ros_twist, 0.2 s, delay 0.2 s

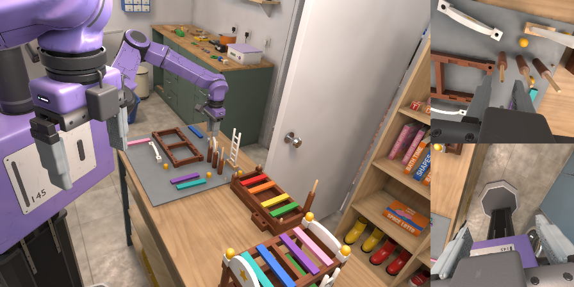R 348 -90 544, 0 0 -100, 0 -100 0, 94. L 207 662 174, 0 0 -100, 84 -55 1, 32. Base. Camera 624 -317 793, -32 78 -54, 90 43 10

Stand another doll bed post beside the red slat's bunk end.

right_twist: {linear: {x: 0.000, y: 0.000, z: 0.000}, angular: {x: 0.00, y: 0.00, z: 0.00}}
right_gripper: {position: 0.094}
left_twist: {linear: {x: -0.002, y: -0.001, z: -0.077}, angular: {x: 0.00, y: 0.00, z: 0.00}}
left_gripper: {position: 0.032}
cmd_vel: {linear: {x: 0.000, y: 0.000}, angular: {z: 0.00}}
